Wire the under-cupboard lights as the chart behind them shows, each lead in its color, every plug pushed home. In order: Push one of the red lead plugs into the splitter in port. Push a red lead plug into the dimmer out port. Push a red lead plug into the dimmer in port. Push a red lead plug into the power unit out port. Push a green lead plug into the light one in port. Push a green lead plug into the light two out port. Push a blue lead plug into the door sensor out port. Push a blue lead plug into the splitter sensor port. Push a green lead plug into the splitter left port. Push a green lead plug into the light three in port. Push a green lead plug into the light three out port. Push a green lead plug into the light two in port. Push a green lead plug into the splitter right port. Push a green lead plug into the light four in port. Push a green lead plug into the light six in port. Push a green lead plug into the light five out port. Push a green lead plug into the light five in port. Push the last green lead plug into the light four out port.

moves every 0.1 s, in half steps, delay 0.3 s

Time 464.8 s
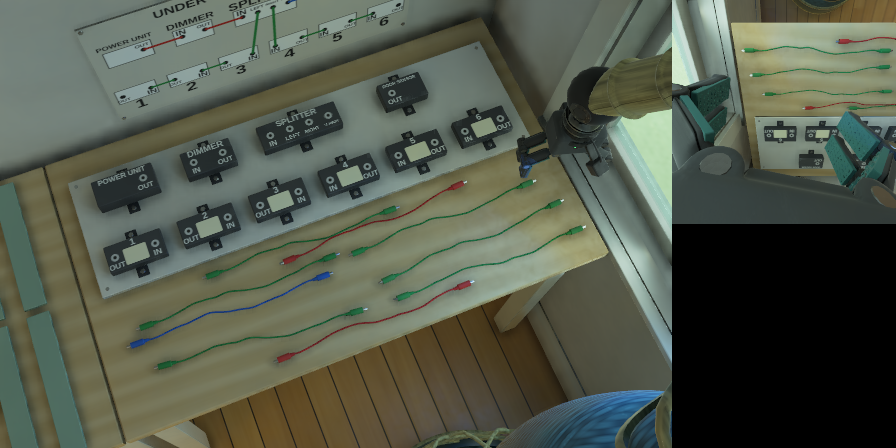C569 R603818400500600500400500491112e646660351

hold
B500500504
B500500516
B500500531
R496500500 B500500545
R493500500 B500500556
B500500564
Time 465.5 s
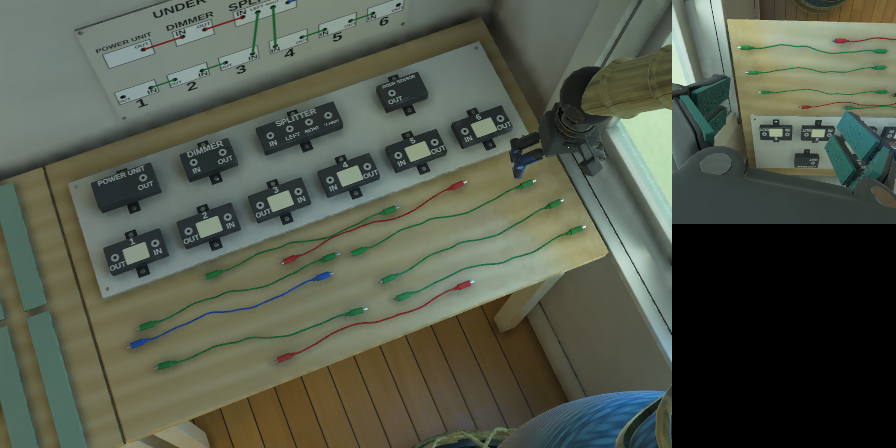C569 R598818400500600500401500487112e644660352

B500500569
B500500571
B500500568
B500500561
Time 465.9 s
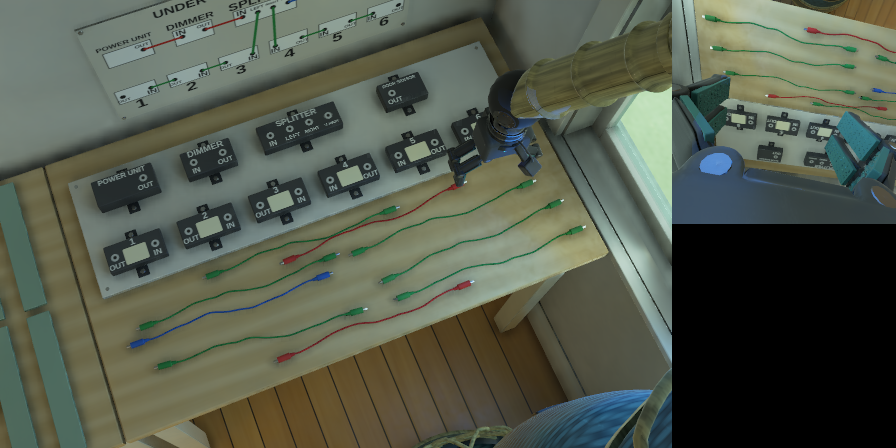C569 R569818398500600500405500470112e625660359

B500500552
B500500539
B500500524
R503500501 B500500510
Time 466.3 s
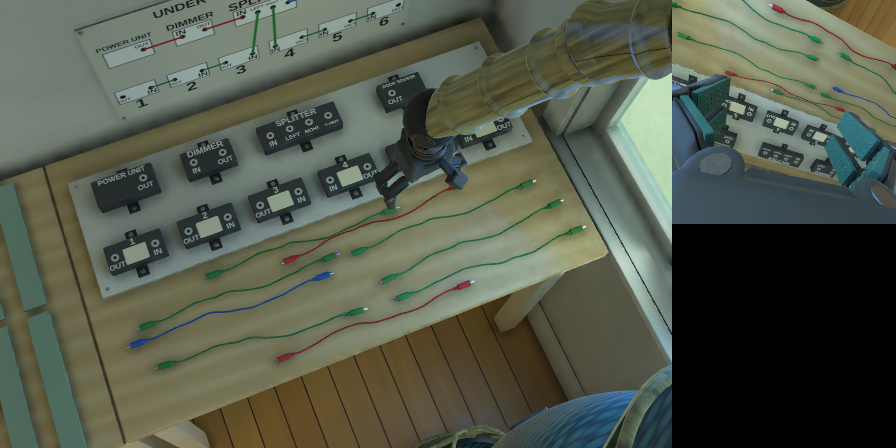C569 R542818390500600500411501454112e600660362

R505500501
hold
hold
hold
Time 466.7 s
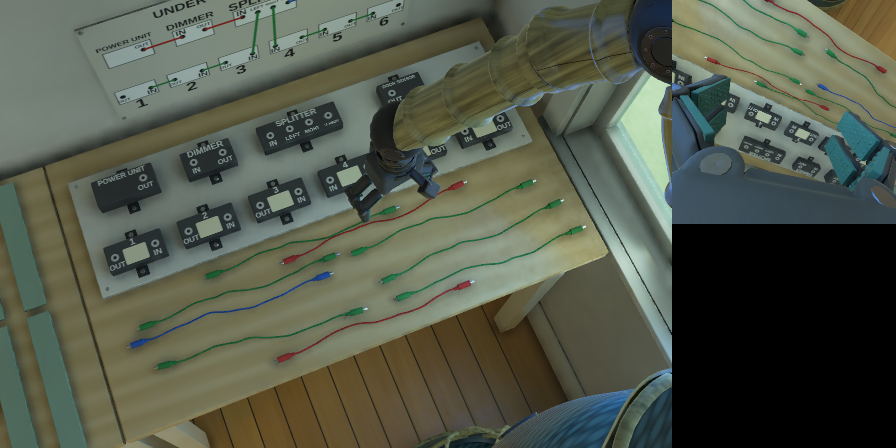C569 R530818385500600501416501446112e590660362

R501502502500502500500
R512514509500510500500
R523530519500520500500
R534544529502538499500
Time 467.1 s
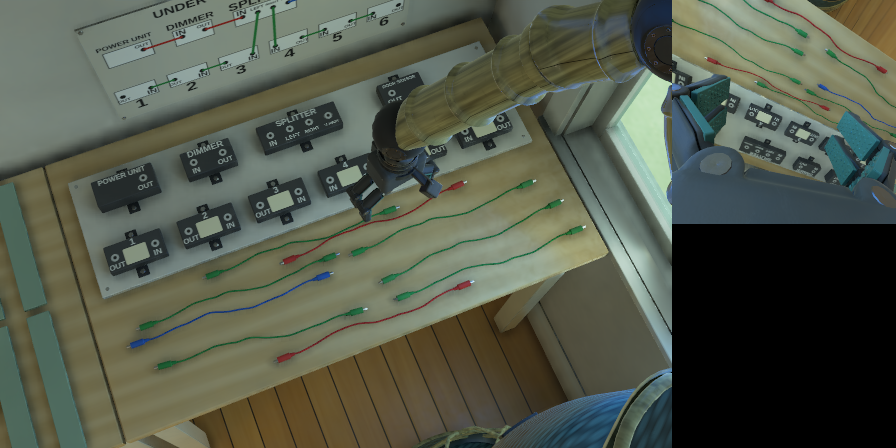C569 R530818386500600500416500446112e591660362

R541556536502554499500
R544562539503564498500
R547564539503568498491
R548566541504568500500
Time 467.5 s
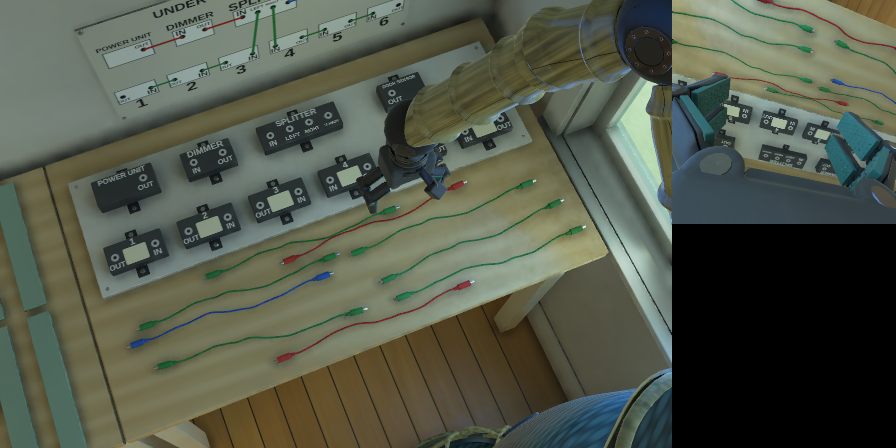C569 R535824390500600501408501462112e588663363

R548566541504568500470
R547568539503568498500
R546570538503568498460
R544572539503568498500
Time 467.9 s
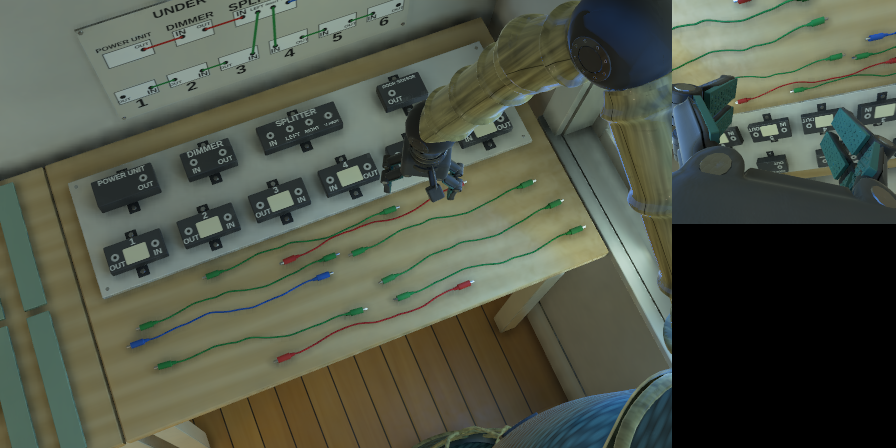C569 R546840400502600502402501518100e579671367

R545574536503566498474
R542576535504562500500
R537578531504556500500
R529572525502542499500
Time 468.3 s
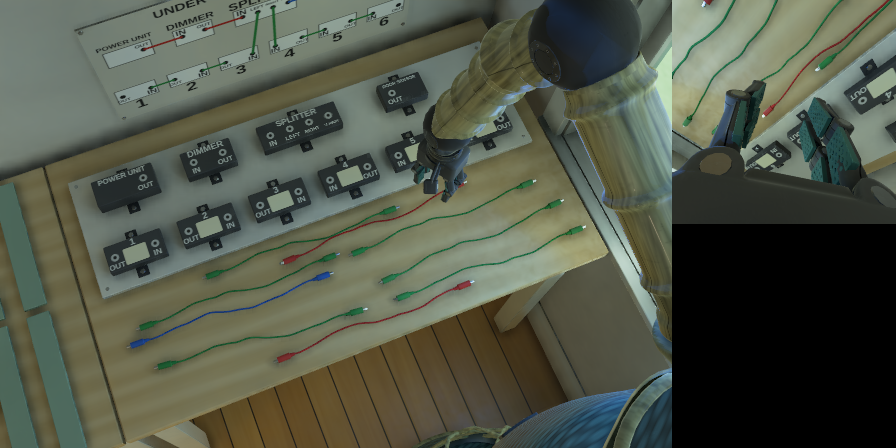C569 R556856409504600502424502565049e572683374

R521564515502526499500
R513550511502514499500
R505534504
R502518499
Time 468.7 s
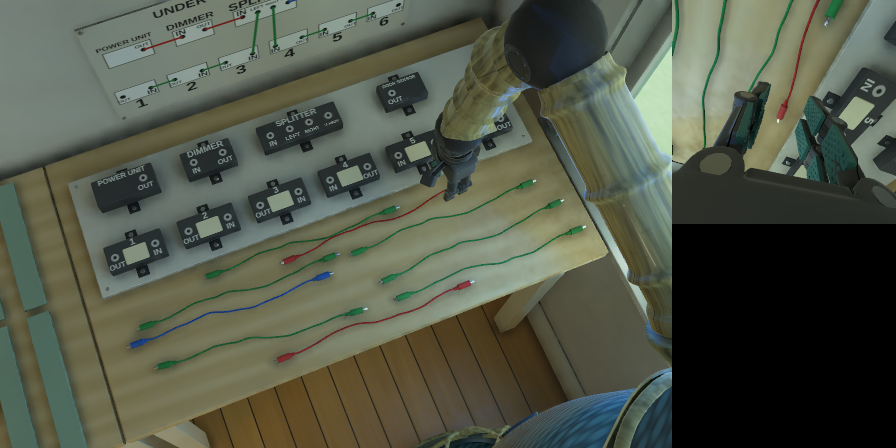C569 R564872416505600502454501589042e569698383

hold
hold
hold
hold
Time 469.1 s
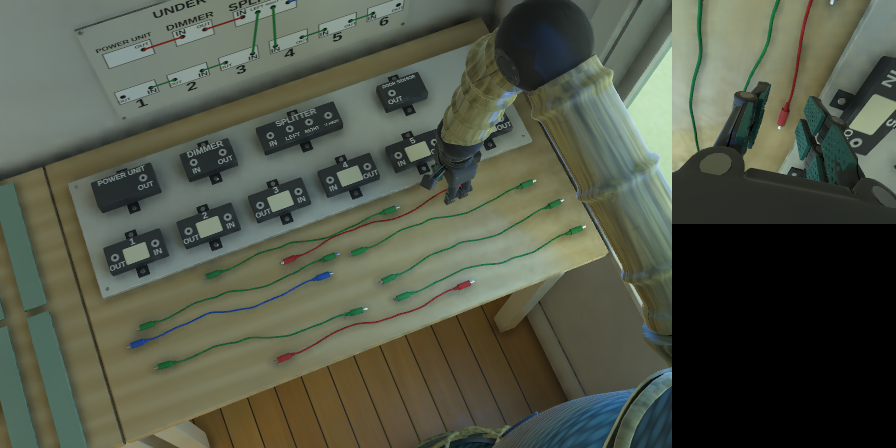C569 R565879417506600502457501590042e568706386

R500498500500500500478
hold
R499500498
hold
R498502501
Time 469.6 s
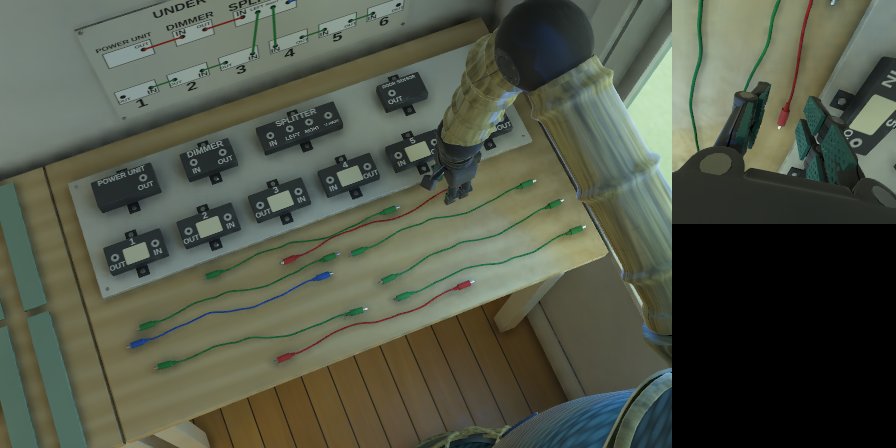C569 R565879417506600502457500590038e568706386

R499516505
R498528508500498500500e505528516
R498528508
R499522503
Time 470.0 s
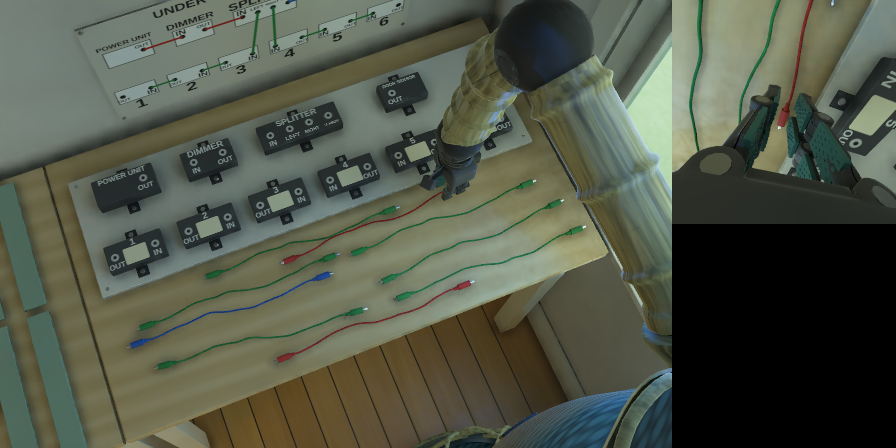C569 R565879417506600502457500590020e568706386

R500516500
R498512501
R500510500
R500508500501500502480
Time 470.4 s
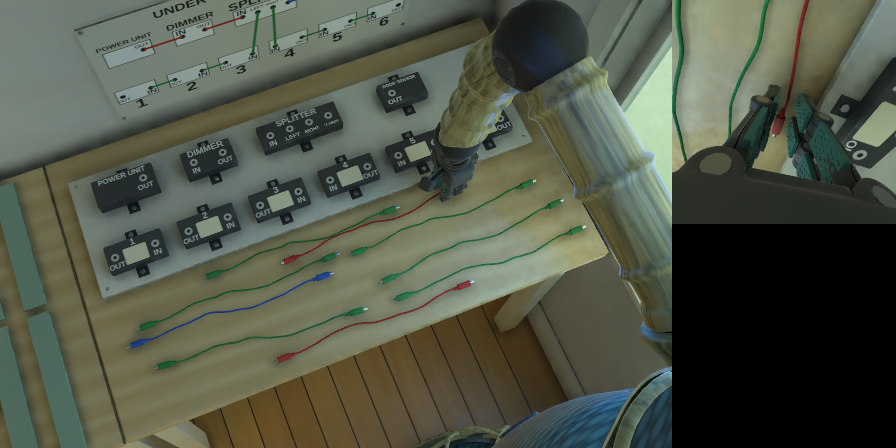C569 R565884418506600502456501590020e568712389

hold
R501504497
hold
hold
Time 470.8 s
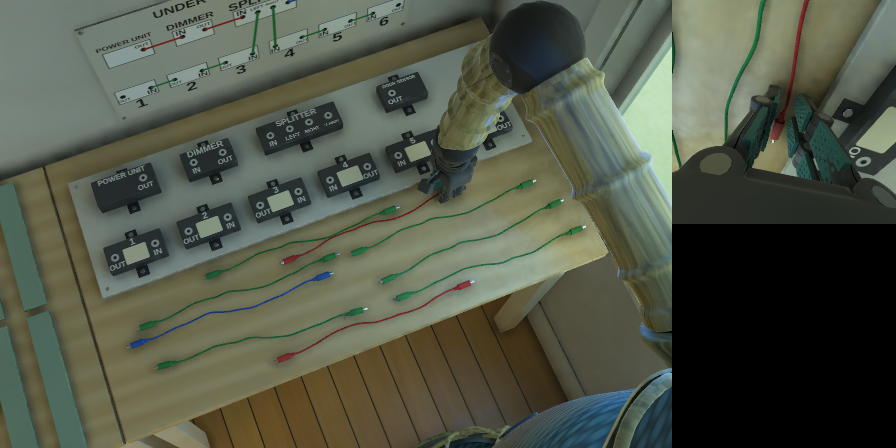C569 R564887418505600503456500590018e568713390

hold
R497482507
R491460520503504501500
R475448541513522506500
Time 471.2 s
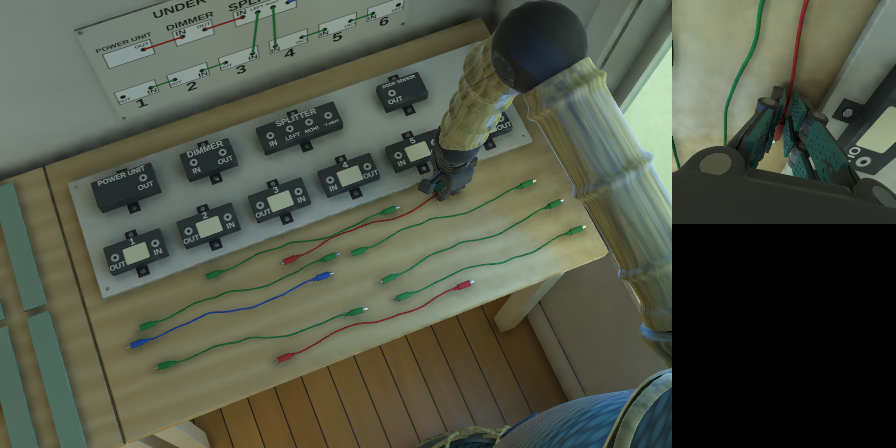C569 R564887418505600503456500590011e568713390

R462450558526538512500
R452458564535546519500
R445464564542548524500
R440470559545546529500
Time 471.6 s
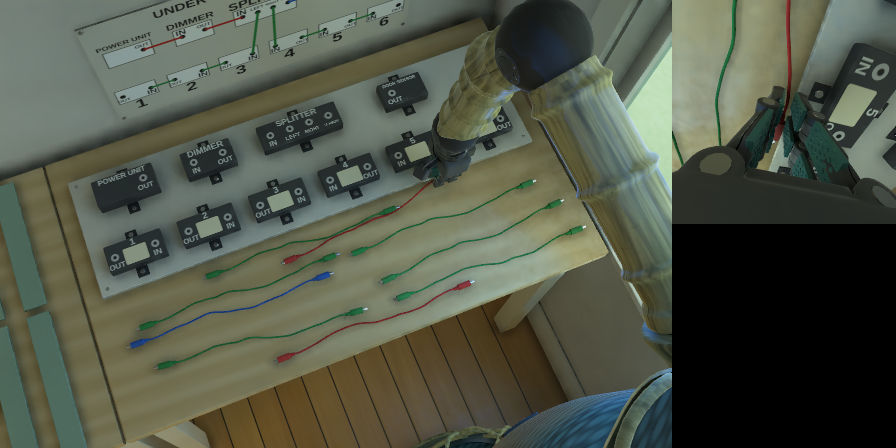C569 R561879425502600509467492594011e568708387

R433472555547542532500e475506485
R426476547548536537500e486518499
R419478540548530541500e505530520
R415482533545522548500e530542542
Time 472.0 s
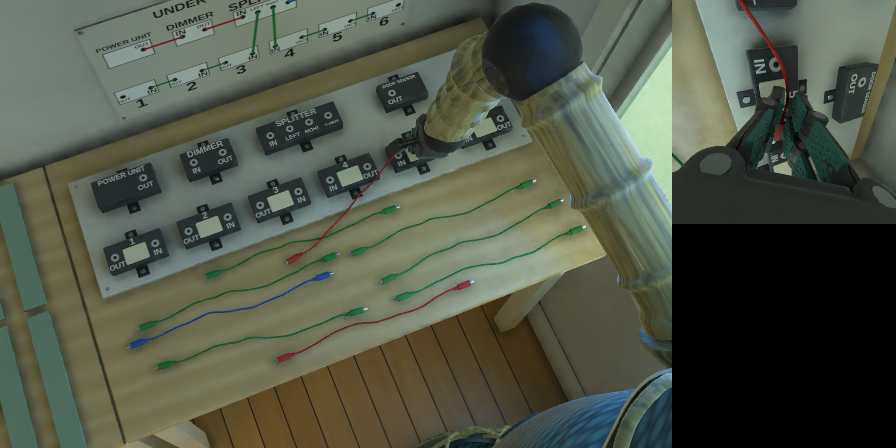C569 R549871438492592540505461592011e564704382

R411482526539514553500e546556557
R407484516533506559500e554568563
R404484507528500565500e556578562
R403488498520496568500e553586557
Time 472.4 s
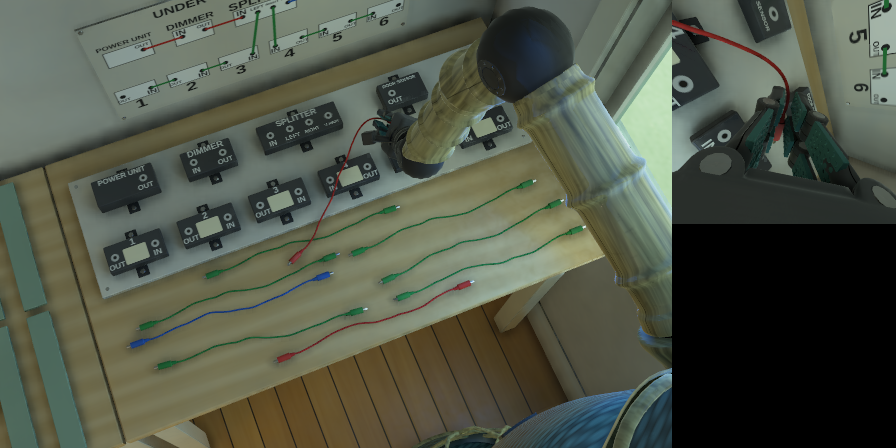C569 R530867446477569569539441571011e563710385

R402492492513492569500e546594549
R401494487506490569500e535598539
R404498481501490567500e525600529
R404500476498490559500e508596516
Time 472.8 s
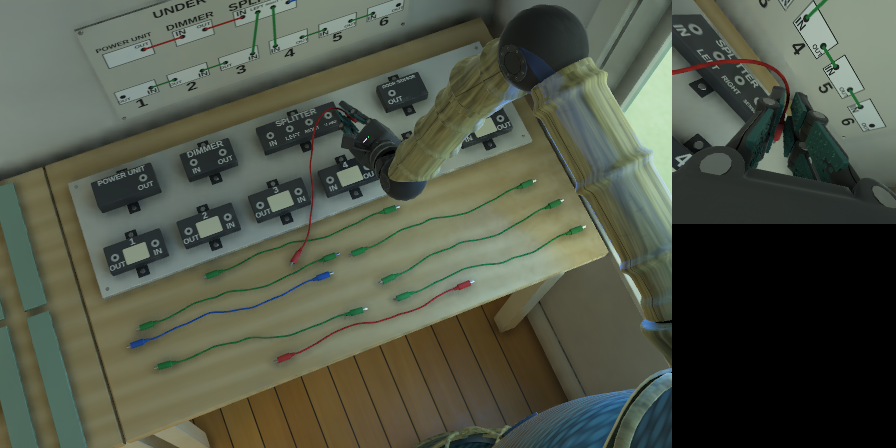C569 R512864448456543579563452561011e573725397

R407506477497492549500e487586501
R417514482496494535500
R430518488496496521500
R450518498
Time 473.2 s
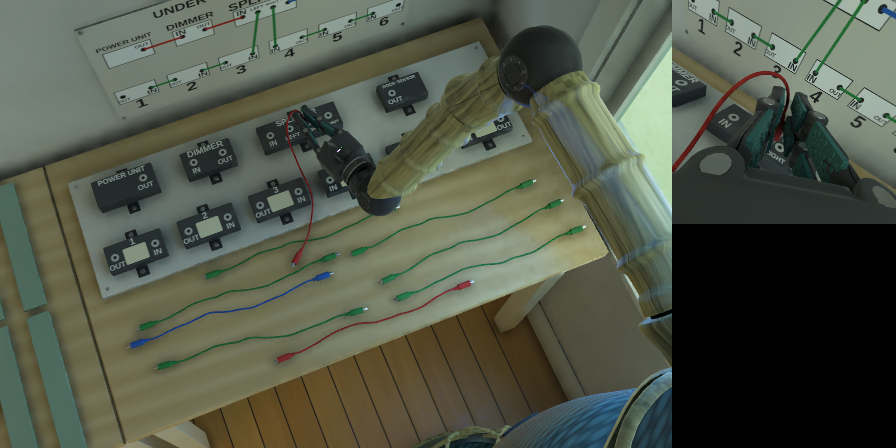C569 R488863444436514576575489565011e578746403

R467518503
R483512503
hold
hold
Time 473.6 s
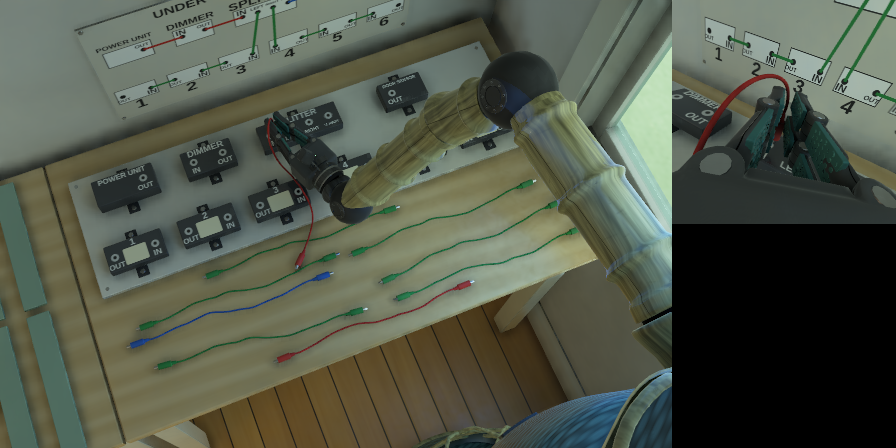C569 R474867442433507574574500567011e573759401

hold
R497502499
R496504500
R497510499
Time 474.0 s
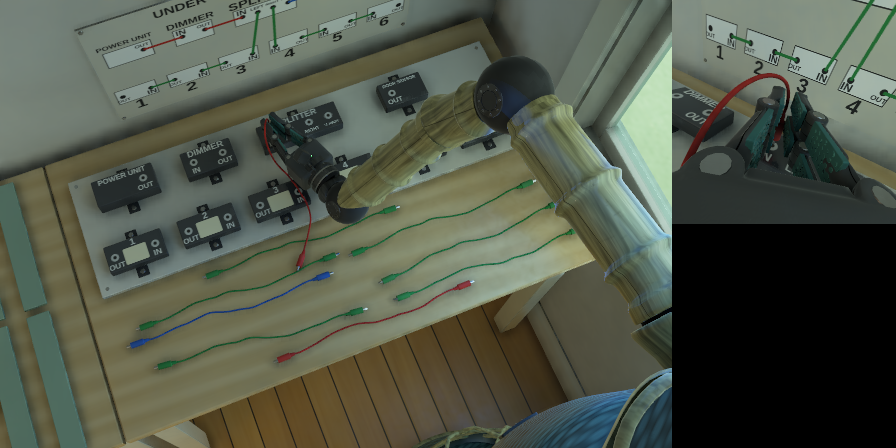C569 R473868443433507574574500567011e572761400

R500514500
R503516501
R502518499
R499522498
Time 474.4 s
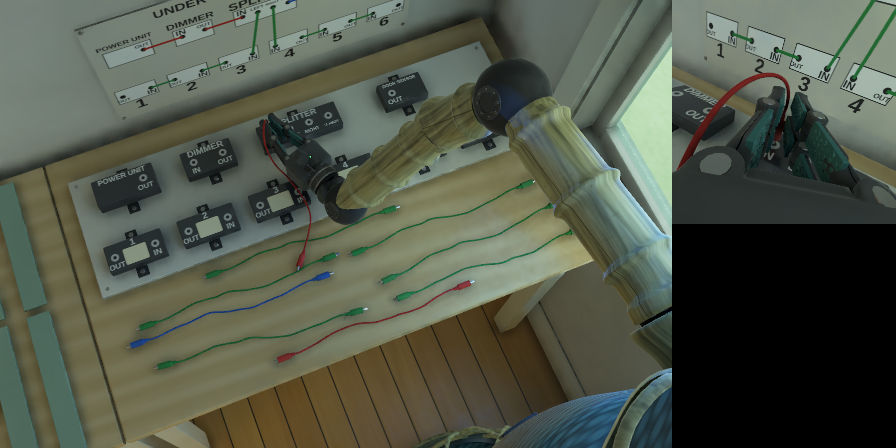C569 R472870443433507574574500567011e571762400

R499524498
R499524498
hold
R499510498e493498497
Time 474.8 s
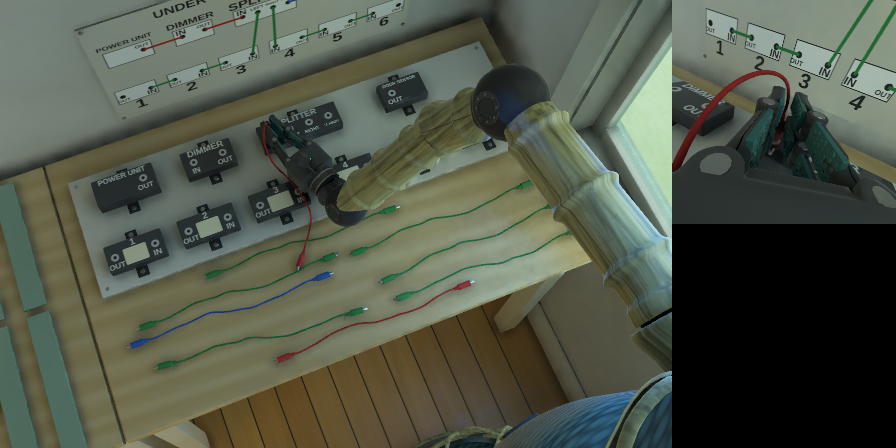C569 R473871443433505574574500567011e571765400

R499502498
R499500498
hold
hold
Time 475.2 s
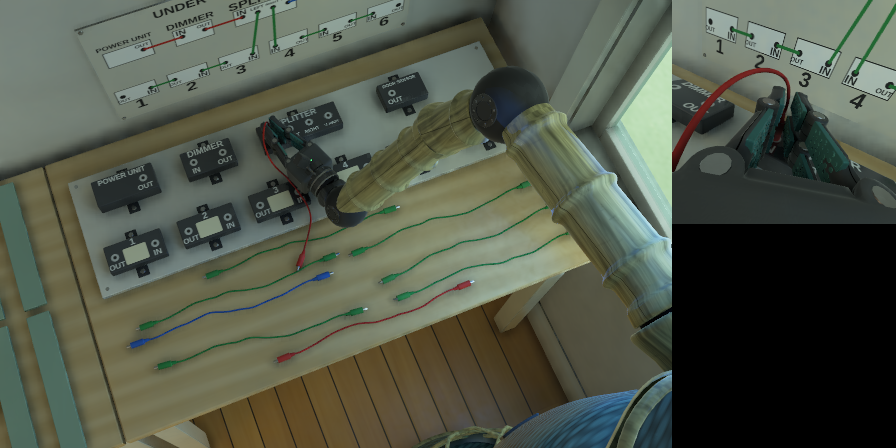C569 R473872443433505574574500567011e570766399

hold
R499500498498500501513
hold
hold
R503500501
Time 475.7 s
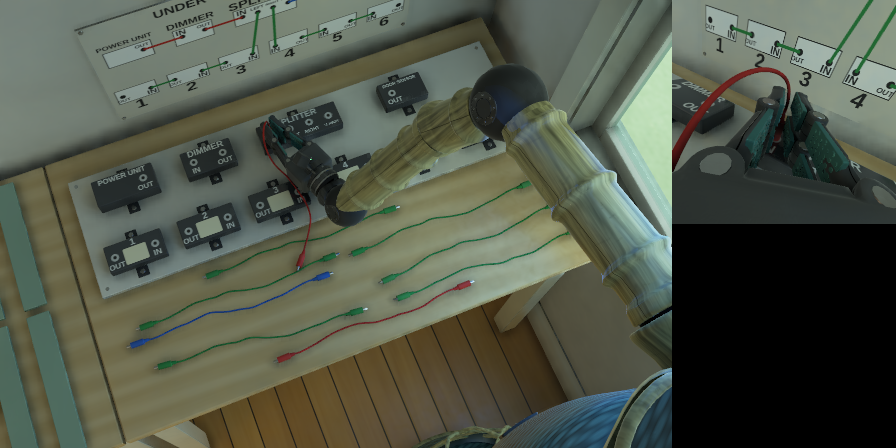C569 R473872443433506574574500567011e570765399

hold
R503500498
R505500492
R511500487
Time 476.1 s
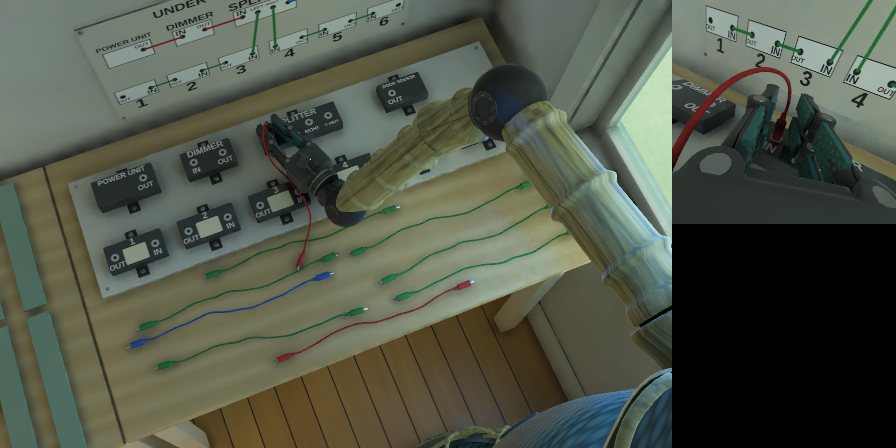C569 R472872443433506574574500567024e570765399

R515494482
R515482482
R524472469496500498500
R540464443487502489500
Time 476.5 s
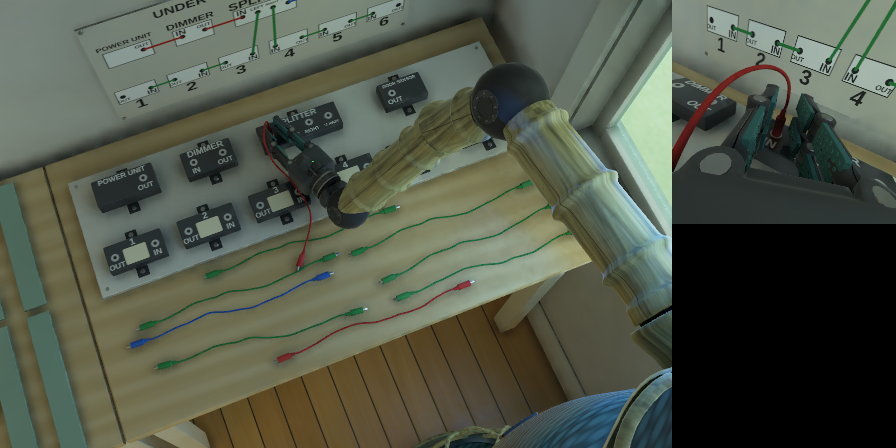C569 R474872442433507574574501567024e571764400

R554464423474508480500e521404508
R554470419460514473500e520390502
R549480422449518465500e517384494
R546486428444524461500e517392490
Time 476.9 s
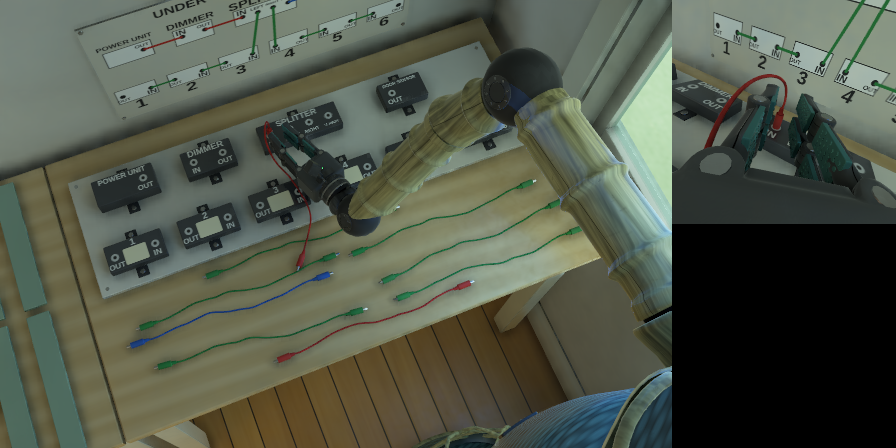C569 R480867434434512574575501567024e575755402

R541492433445528463500e527432498
R535496437448532468500e535464507
R531500439449536473500e516470500
R528502439449540477500e503470493
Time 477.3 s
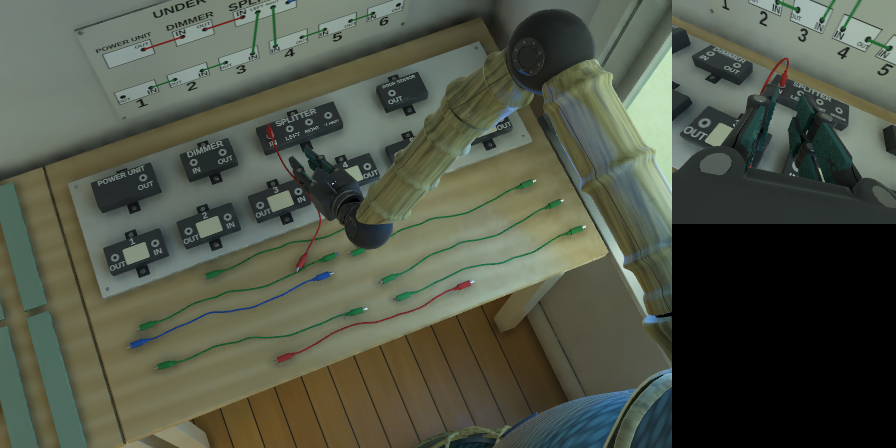C569 R492862417452552571583503555024e579732402

R526502435447546483500
R528504434447552490500
R529506436446552495500
R529510440449550500500
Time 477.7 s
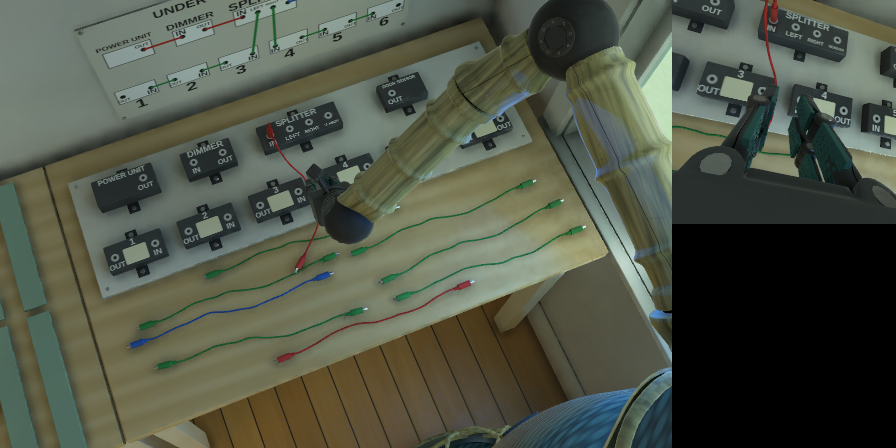C569 R499862405478580557594501534024e584725402

R526512442454546505500
R524514446464536506500
R521516453473526505500
R517518462483514503500
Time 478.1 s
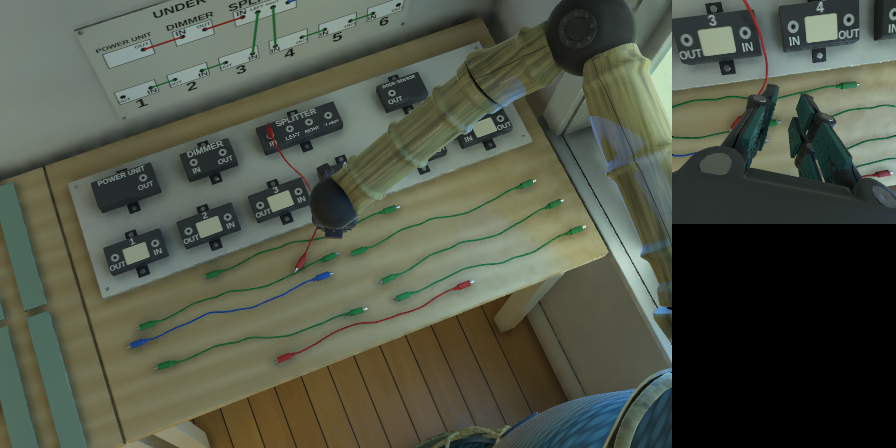C569 R506863391500597526600501497024e592728406

R517516474
hold
hold
hold
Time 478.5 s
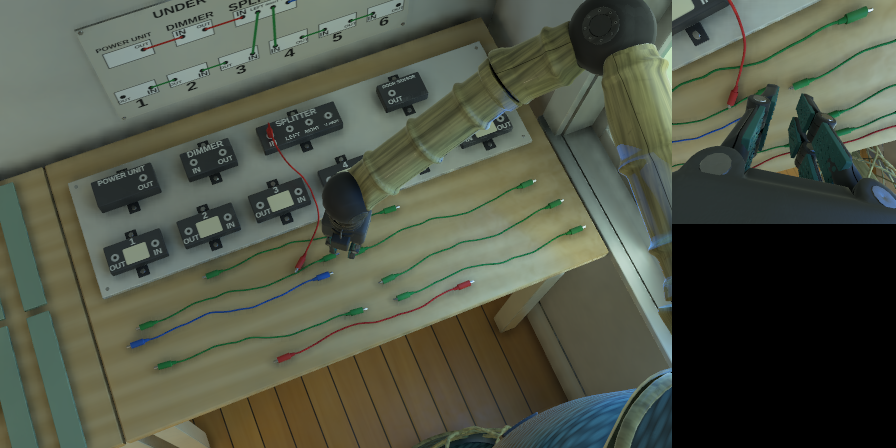C569 R511867379499600501596501473024e600735410

hold
R480502505498504501500
R455506511498508501503
R435516516498514501500
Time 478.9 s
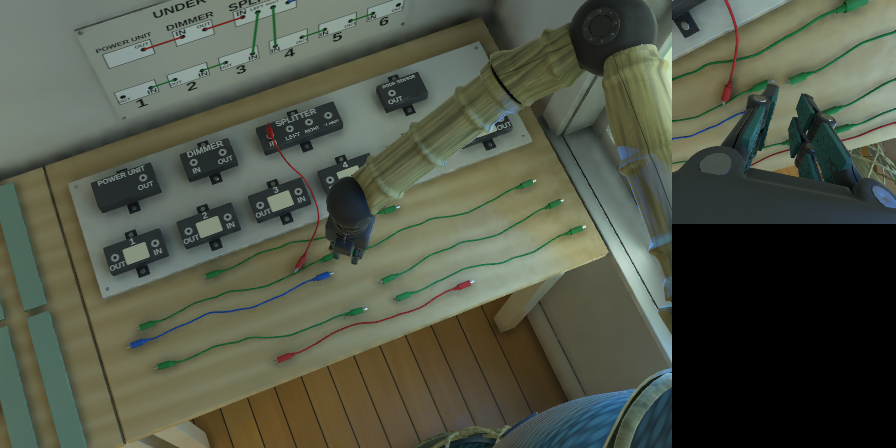C569 R512868378499600501596501472024e601736410

R424526520498518501515
R431532518497518502500
R447532516498516504500
R466528509499510503500
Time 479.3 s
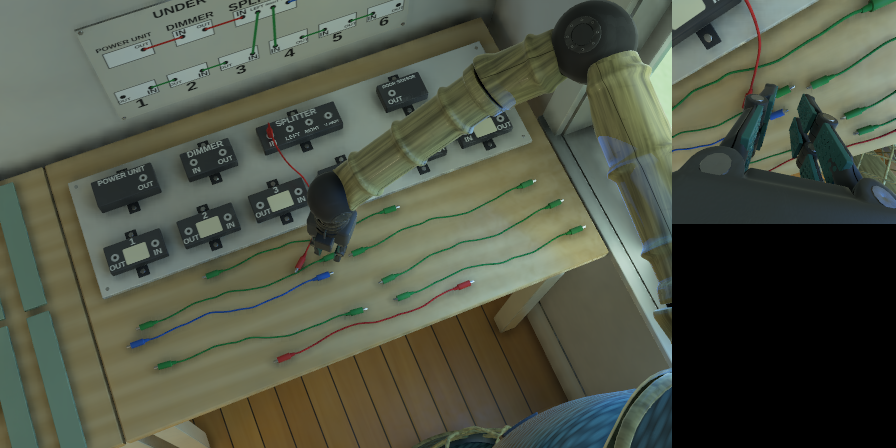C569 R502870381499600499594501465031e595739409

R480522502
R491514501
hold
R500500500
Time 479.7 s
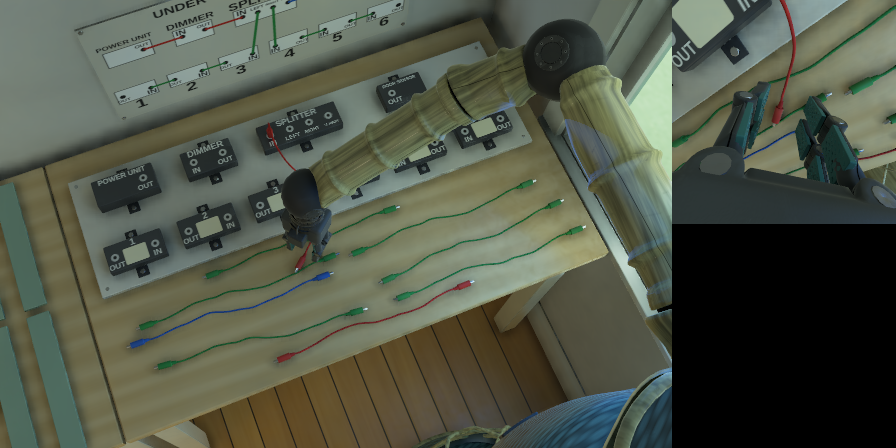C569 R491877383498600497590501456043e587748407

hold
R500498500500500500478
hold
hold
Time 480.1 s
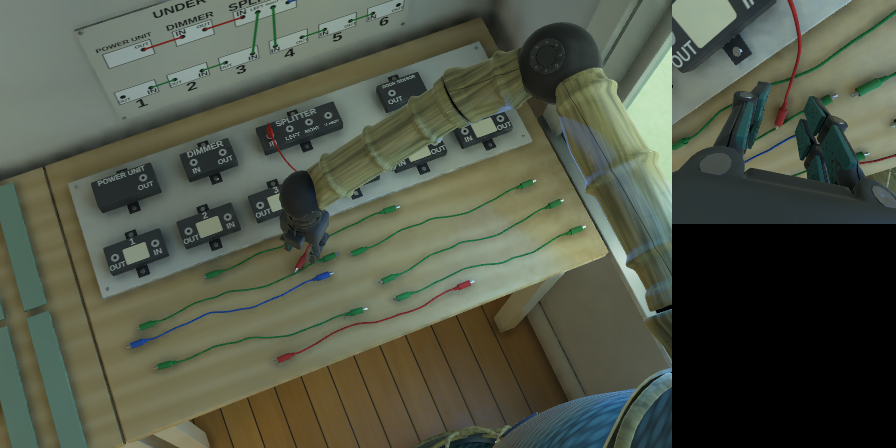C569 R491878383497600498590501456043e586749407

hold
R502504499
R501516497502500499500
R502528496503500498500
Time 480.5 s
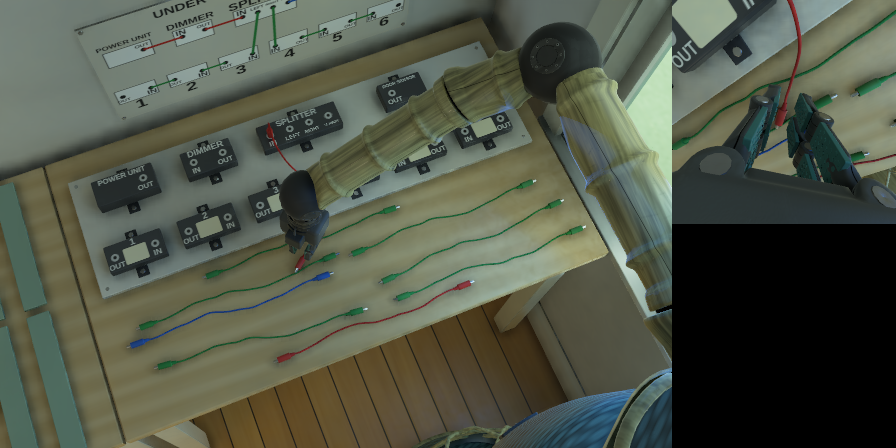C569 R491878383497600498590501456021e586749407

R502528496
R501520497
R500514500
R499512498
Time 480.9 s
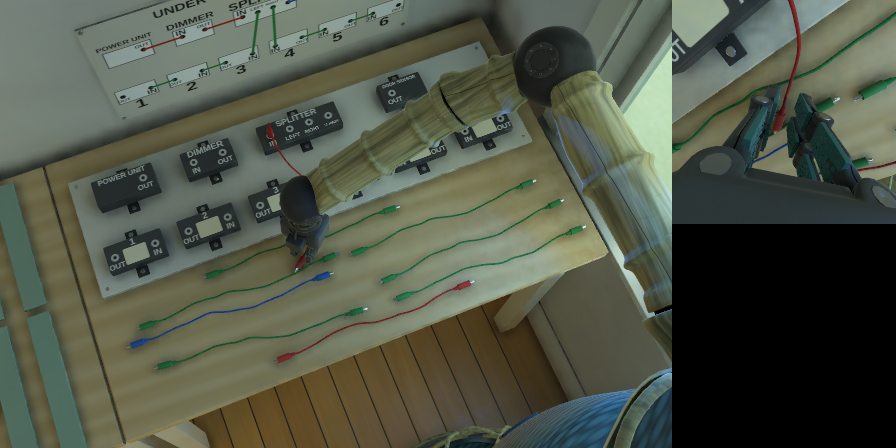C569 R491881383498600499590501456021e584751406

R499510498
R499508498
hold
R500502500499500498480
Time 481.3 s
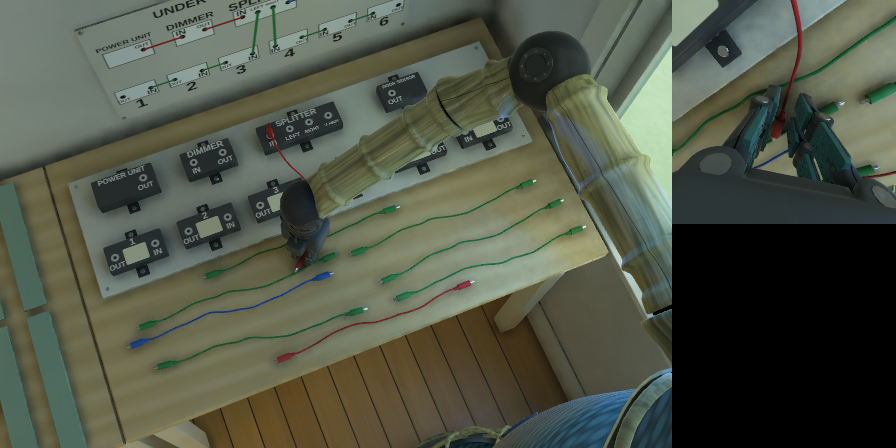C569 R491885383498600499590501456021e583753406

hold
hold
hold
hold
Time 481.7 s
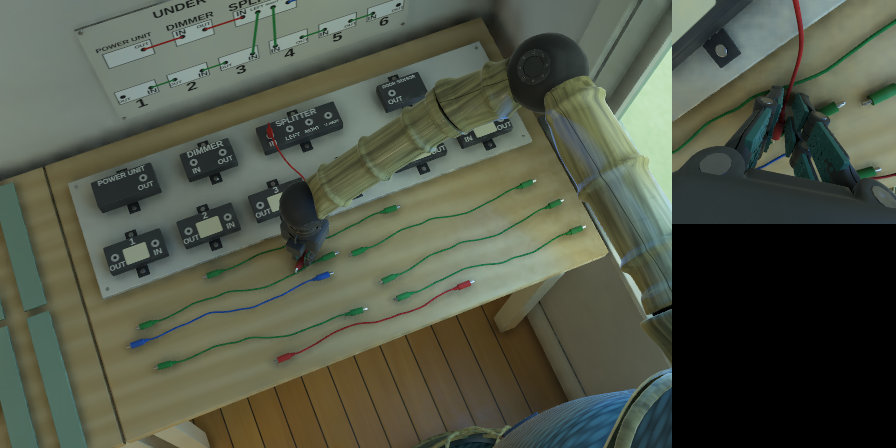C569 R491886383499600499590501456015e583754406

hold
R498476504503498501500
R491452508506492506500
R476440519518476517500
R468444529529462529500
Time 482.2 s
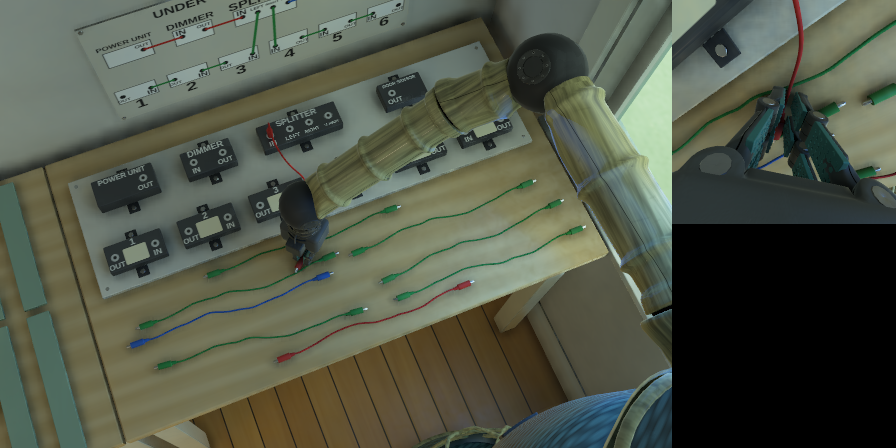C569 R491886383499600498590500456011e583754406

R464454533534460533500
R464464533535462535500e514460501
R464472533535466535500
R465478531536472532500e536534518
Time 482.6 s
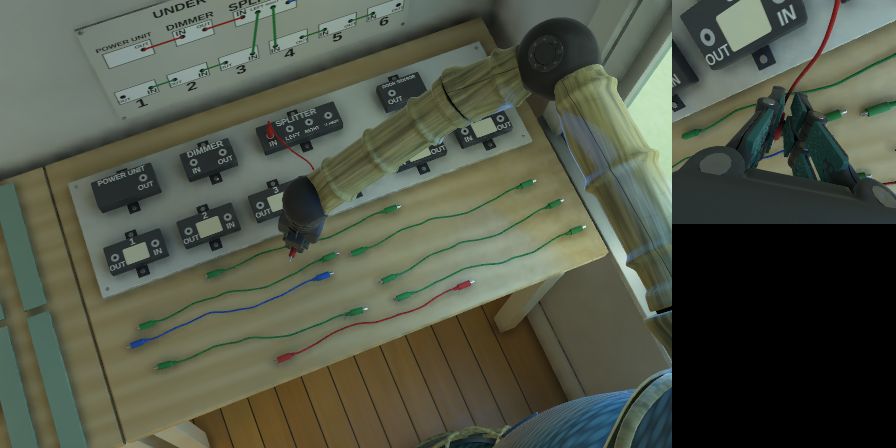C569 R487875387486598510595516473011e585743406

R465482531537478531500e562586530
R461482540546484530500e556606527
R455480553559492528500
R450480556569500522500
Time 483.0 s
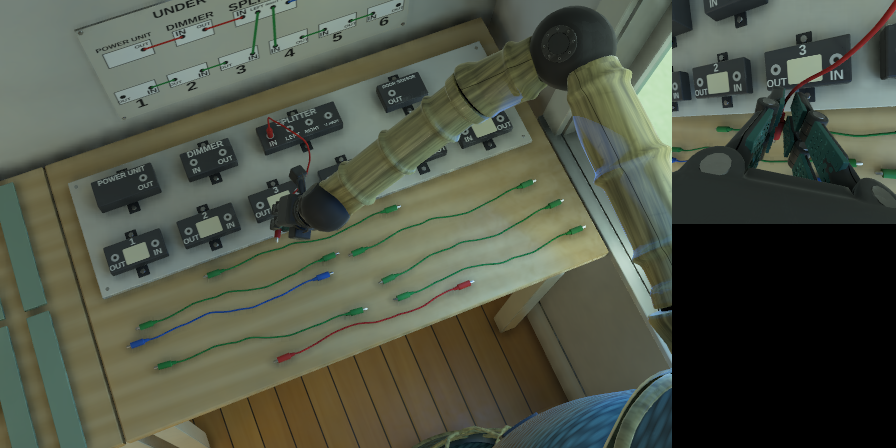C569 R478869394458587527591542505011e589741407

R448488553573508510500
R448488557576516499500
R451492558574522488500
R452496557570522481500e370536431
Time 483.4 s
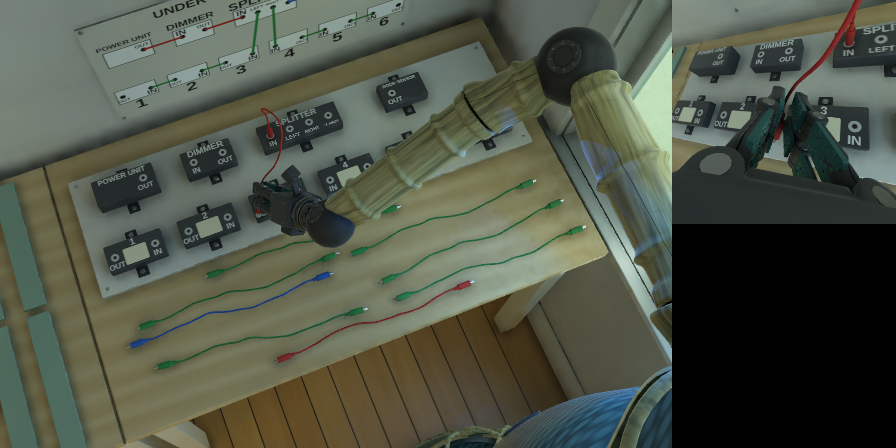C569 R469864404441560553580550532011e592758409

R454500556564522475500
R455506553551518476500
R459514555534512482500
R469524549518506491500
